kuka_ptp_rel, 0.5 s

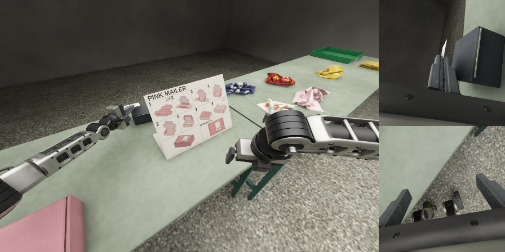R joints 76 56 -85 138 -117 91 -90, 346 -182 163, 27 -4 -96, -14 -99 0, 106. L joints 40 44 -51 69 65 4 -90, 677 296 144, 95 -27 -13, -15 -7 -99, 0. Torso joints 452. Base. Head 0 43. Camera 123 0 530, 73 0 -68, 0 -100 0

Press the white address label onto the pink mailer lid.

R: PTP_REL {A1 0.00, A2 -0.23, A3 -0.01, A4 -0.03, A5 -0.02, A6 0.10, A7 0.17}
L: PTP_REL {A1 0.39, A2 0.35, A3 -0.77, A4 -0.09, A5 -0.01, A6 0.37, A7 0.60}
L: GRIP(0.0)
SET_base({forward 0.0, left 0.0, turn_left 12.28})
